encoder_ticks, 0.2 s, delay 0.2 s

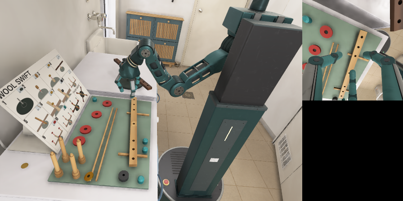R joints -106 48 98 -20 -110 -168, -20 496 134, 6 -5 -100, -18 -98 3, 61, tips 0 -39 153, 34 20 153, -34 19 153. Torso joints 589. Base. Camera -761 462 621, 81 -9 -58, -2 -99 12
844,2593,3159,1821,793,137,61,0,-39,153,34,20,153,-34,19,153,589,0,0,2048

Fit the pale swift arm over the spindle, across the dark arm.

842,2593,3157,1820,793,139,61,0,-39,152,33,20,153,-34,20,153,589,-13,0,2051
